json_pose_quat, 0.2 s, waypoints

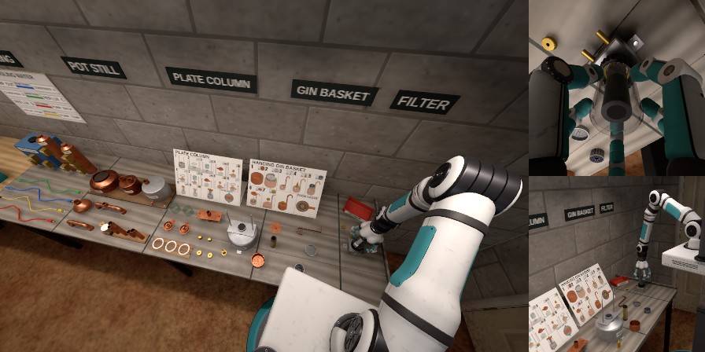R 516 -81 877, 0 1 -100, -100 -2 0, 58, tips 0 -37 147, 35 -12 147, 22 30 147, -22 30 146, -36 -11 147. Base. Camera 12 217 1812, 56 25 -79, 41 -91 0
{"arm": {"position": [0.516, -0.081, 0.877], "rotation": [0.002, -0.714, 0.701, 0.002], "gripper": 0.058, "thumb": [0.000, -0.037, 0.147], "index": [0.035, -0.012, 0.147], "middle": [0.022, 0.030, 0.147], "ring": [-0.022, 0.030, 0.146], "little": [-0.036, -0.011, 0.147]}, "base": [0.000, 0.000, 0.000]}

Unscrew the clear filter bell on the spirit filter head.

{"arm": {"rotation": [0.001, -0.713, 0.701, 0.002], "gripper": 0.059, "middle": [0.023, 0.031, 0.147], "ring": [-0.022, 0.031, 0.146]}}
